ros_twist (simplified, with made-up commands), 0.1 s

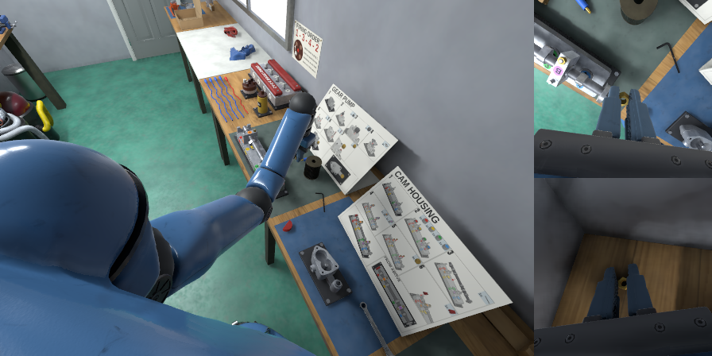R 388 -738 18, -18 -68 -71, -97 26 -1, 16. L 665 252 226, 8 1 -100, -19 -98 -2, 12. Base. Camera 95 39 846, 54 32 -78, 51 -86 0

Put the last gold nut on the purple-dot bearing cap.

right_twist: {linear: {x: 0.000, y: 0.000, z: 0.000}, angular: {x: 0.00, y: 0.00, z: 0.00}}
right_gripper: {position: 0.000}
left_twist: {linear: {x: 0.000, y: 0.000, z: 0.000}, angular: {x: 0.00, y: 0.00, z: 0.00}}
left_gripper: {position: 0.000}
cmd_vel: {linear: {x: 0.000, y: 0.000}, angular: {z: 0.00}}
